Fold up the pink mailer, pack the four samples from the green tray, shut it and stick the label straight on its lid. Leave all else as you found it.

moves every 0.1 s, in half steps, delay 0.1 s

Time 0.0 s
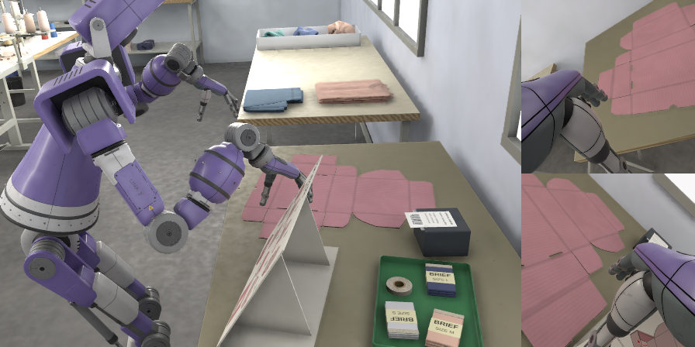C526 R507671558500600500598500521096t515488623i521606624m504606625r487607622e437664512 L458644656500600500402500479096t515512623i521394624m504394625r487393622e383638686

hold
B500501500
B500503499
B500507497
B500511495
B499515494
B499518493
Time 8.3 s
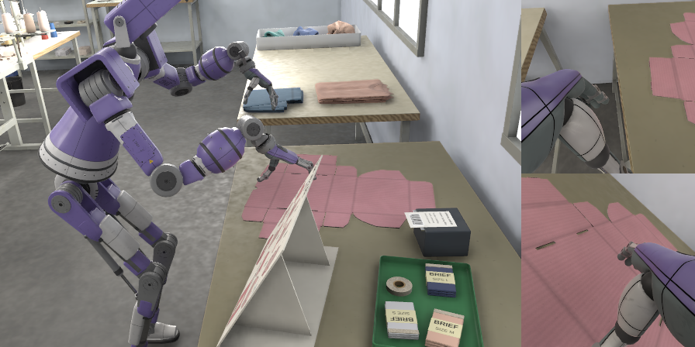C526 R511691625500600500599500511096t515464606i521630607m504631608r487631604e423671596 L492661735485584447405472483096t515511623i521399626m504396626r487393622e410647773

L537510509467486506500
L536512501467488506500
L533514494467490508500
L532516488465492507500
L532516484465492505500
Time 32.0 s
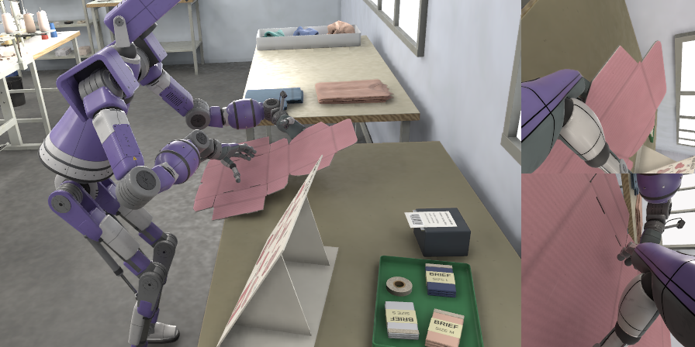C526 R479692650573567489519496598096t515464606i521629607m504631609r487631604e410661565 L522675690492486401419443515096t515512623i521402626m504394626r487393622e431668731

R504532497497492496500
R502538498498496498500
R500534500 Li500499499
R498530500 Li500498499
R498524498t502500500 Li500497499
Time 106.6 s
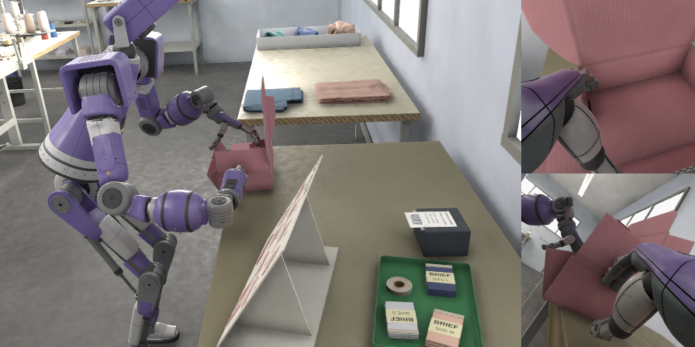C526 R473688614519560578514420559052t515514624i524580626m506581625r490541566e393673573 L467685684502588453400501499096t512533612i521371607m505369607r487367603e385676745

hold
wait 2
L506518501
L506516501498500502500
Ri501500500 L506514501499500506500
L508512501499500508500
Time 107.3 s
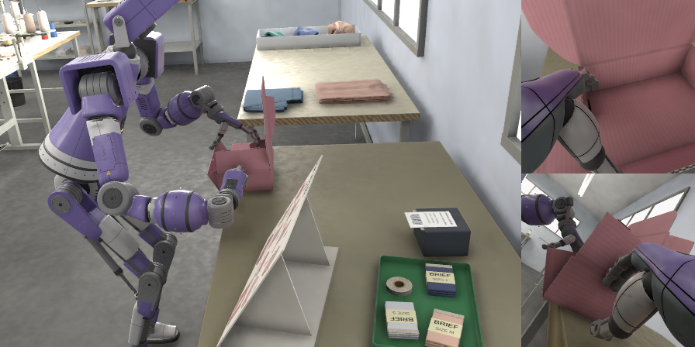C526 R473688614519560578514420559052t515514624i523580626m506581625r490541566e393673573 L467685684500588453400500499096t512532613i521371607m505369607r487367603e385676745

L508510501499500510500
L506506501501500510500
L504504501501500510500
L504504501499500510500t492491504
Ri500501500 L504504501499502510500t492490504
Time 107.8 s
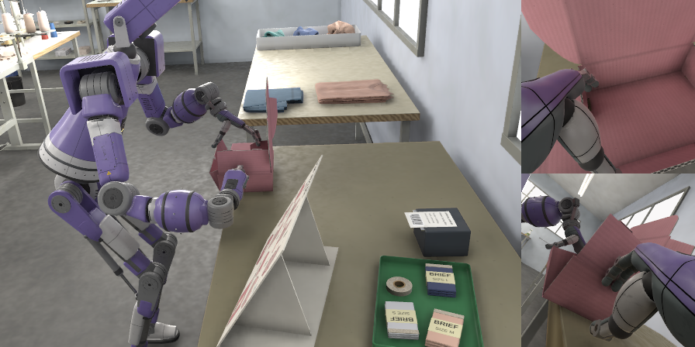C526 R473688614519560578514420559052t515514624i524580626m506581625r490541566e393673573 L468684684493588454400492499096t508527616i521371607m505369608r487367603e391677744

L504504501499502510500t493491503m494500500
L504506501499500508500t493492502m494499500
Ri499501500 Lt495492502m494498499
L500508500499502506500t496491503
hold
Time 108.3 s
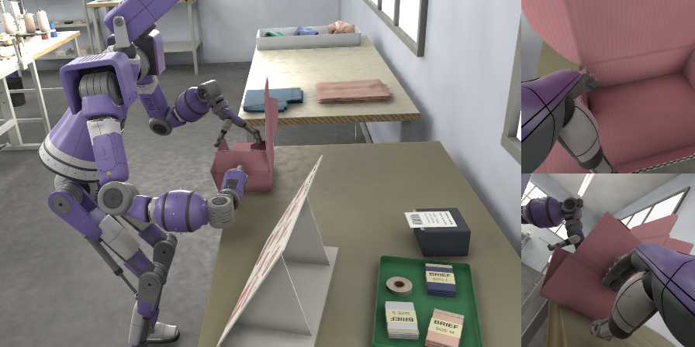C526 R473688614519560578514420559052t515514624i524580625m506581625r490541566e393673573 L468683684490588453401488499096t503520618i521371607m505369608r486367603e395676744

hold
hold
hold
Lt497485503
hold
Lt497487503
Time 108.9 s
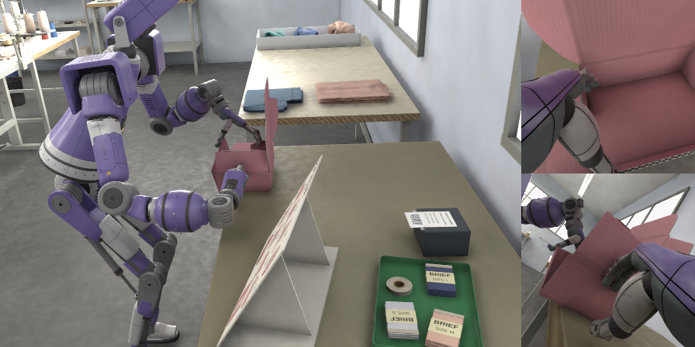C526 R473688614519560578514420559052t515514624i523580625m506581625r490541566e393673573 L468683685489588454401487499096t503516620i521371607m505369608r486367603e395676744

Lt497493501m493498499r505507504
Ri501501499 Lt496497501r505506504
Lt497499500
Lm494497498r505505503
Ri500501500
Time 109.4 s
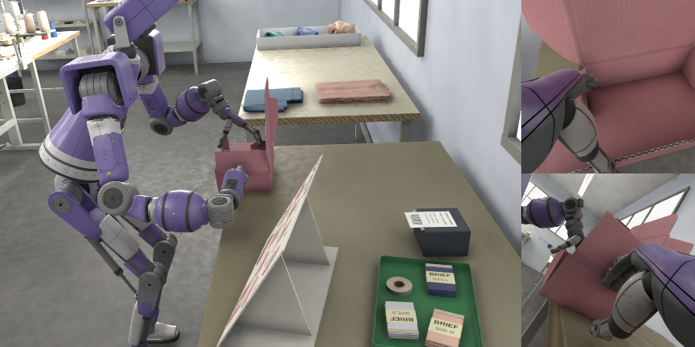C526 R473688614519560578514420559052t515514624i524580625m506581625r490541566e393673573 L468683685489588454401487499096t502508622i521371607m505369608r486367603e395676744

L502510500499500504500
hold
Ri500500501
hold
R502500502
R503496506502500498500 L502510500
R504492513506500499500 L502512500498500502500
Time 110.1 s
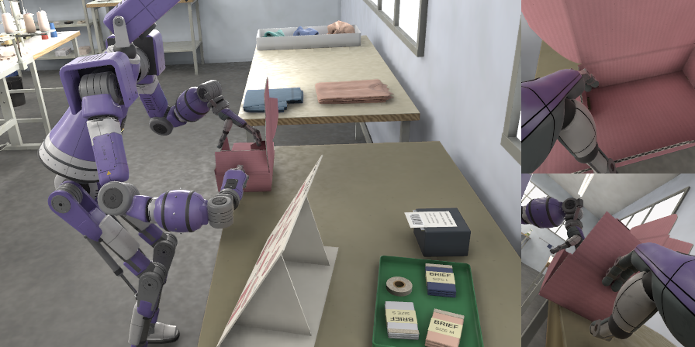C526 R473688614519560578514420559052t515514624i524580625m506581625r490541566e393673573 L468683685489588454401488499096t502509622i521371607m505368608r486367603e395676744

R508484519508498499500 L502516500498500500500
R508474527510494497500 L502520502498502500500
R509466536512492498500 L504526503498502498500t498496501
R509466540512490498500i500502500 L504528503498500498500t500495502m494499500
R509470540504490499500 L502528500498500500500t501494502m493502501r504507505
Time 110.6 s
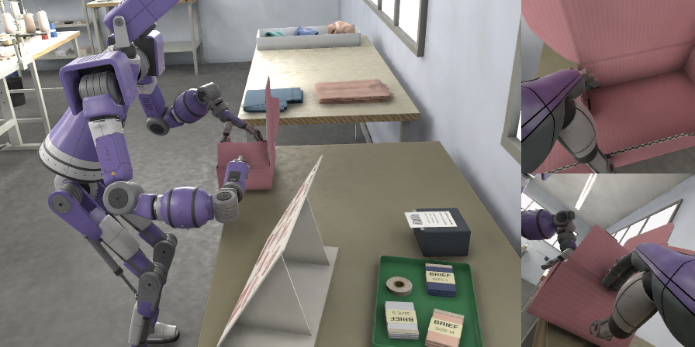C526 R475682621516553583510415552051t515514624i524578625m506581625r490541566e396674576 L469685685494588454400493500096t500508621i521371607m506365605r487366602e392676745

R507476539494490501500i500507501 L500526500498502502500t501494502m493504503
R505486535481494504500i500506501e512488485 L500524500t500494501m493505503
R506492531473496504500i501507501 L500524500499500508500t499493501m492506504r504506504
R504500527467498504500
R505502521463500503500i501506500
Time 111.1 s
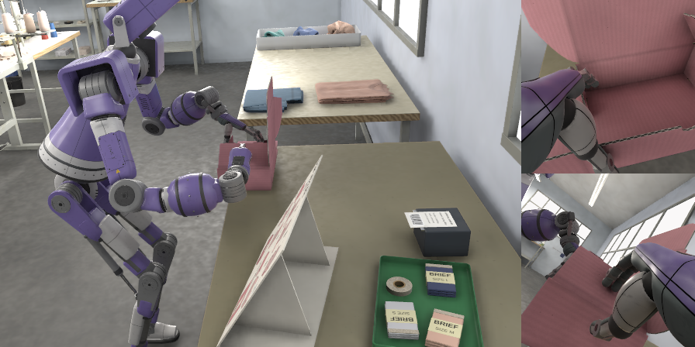C526 R476677629510563577507422563052t515514624i524580626m506580625r490541566e400672575 L469687685499589454400499500096t500503623i521371607m507364604r487366602e388676745

R504506517463500505500
R504508515463500505500
R502510514461500505500i500499500
R502510514461500505500i499496500
R502512512461500505500
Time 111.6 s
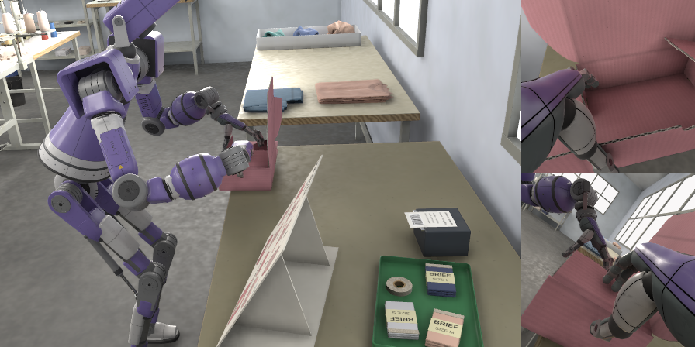C526 R476679632507585552510447584053t515514624i524584626m506580625r490541566e405667570 L469687685499589454400499500096t501502623i521371607m507364604r487366602e388676745

R502512512461500505500
R503514510461500505500
R503514510461500507500m500502502
R503516508461500507500
R503516508461500505500
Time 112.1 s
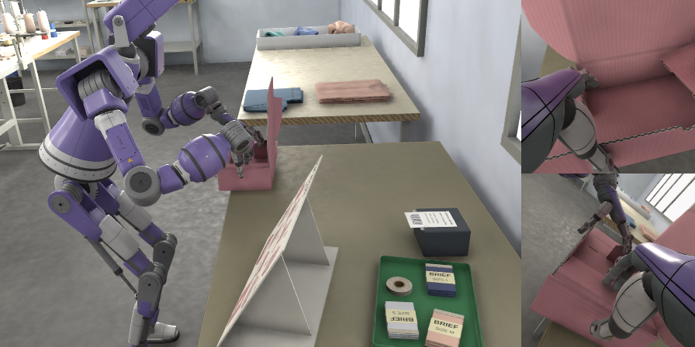C526 R476681634503598520511480597052t515514624i523581626m506581625r490541566e413662567 L469687685499589454400499500096t501502623i521371607m507364604r487366602e388676745

R503518506461500505500
R503516506463502505500
R503514504467502504500m501499500
R503512504471500504500
R504510503477500503500
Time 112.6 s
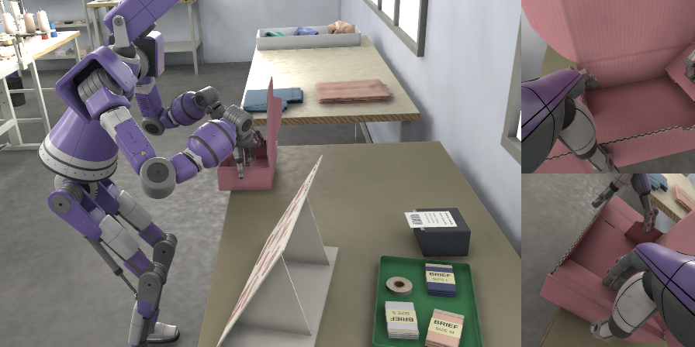C526 R476685634499599488512512599053t515514624i523581626m507582626r490541566e423658571 L469687685499589454400499500096t501502623i521371607m507364604r487366602e388676745

R502506500486500502500i501499499m500498500
hold
hold
R502504500t500503500i500497500
Rt500505500i499495501m499499500
R500504498
